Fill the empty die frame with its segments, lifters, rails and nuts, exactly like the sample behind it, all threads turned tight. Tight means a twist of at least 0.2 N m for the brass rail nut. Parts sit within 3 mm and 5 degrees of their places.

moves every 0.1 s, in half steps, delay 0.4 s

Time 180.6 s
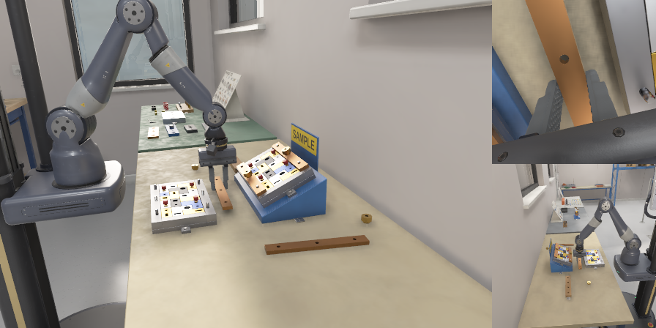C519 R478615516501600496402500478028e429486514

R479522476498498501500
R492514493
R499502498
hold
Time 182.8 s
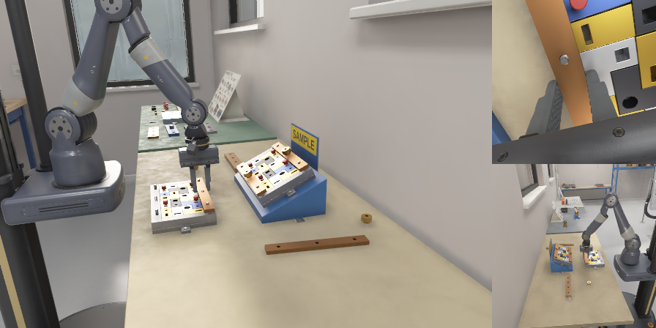C519 R466612503501600496403500475028e421481507

hold
hold
hold
hold
R500470500502504499525
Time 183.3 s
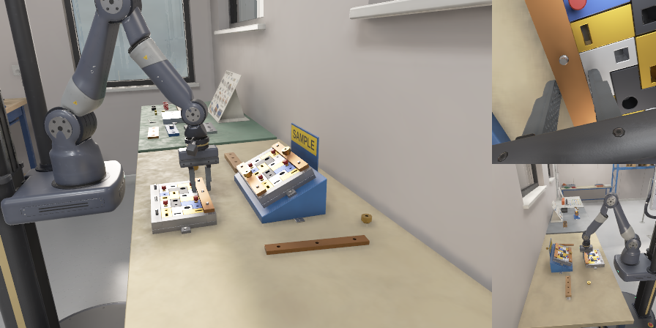C519 R465612503501600496403500475033e422481507

R505442494502512499500
R534430465500528497500
R565434434502542496500
R587452410504552495500
R596474401504556495500
R599490399504560495500
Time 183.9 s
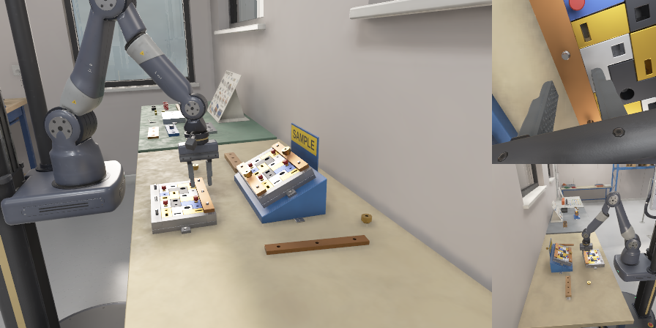C519 R466606502501600496402500479044e417478507

R598496397505562494500
R599500399505562494500
R599502399505564494500
R599504399505564494500
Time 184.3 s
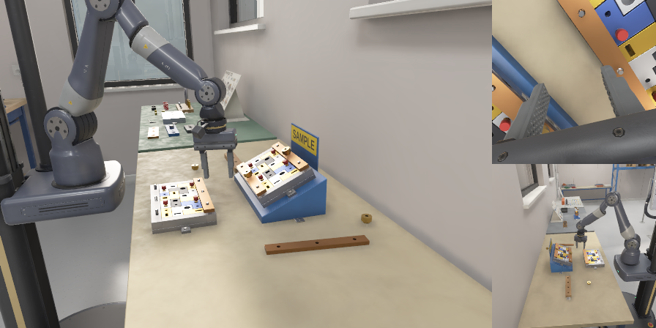C519 R483596485503600498401504515058e420481500

R597508403505562494500
R592518409506556495500
R585528414506552495500
R571542427505550496500
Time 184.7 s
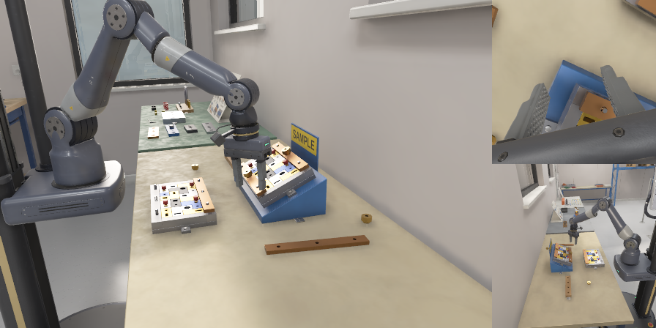C519 R505595463506600500420505559058e434493488

R558558444505550496500
R539560466505544494500
R516550485504534495500
R505528496502520496500
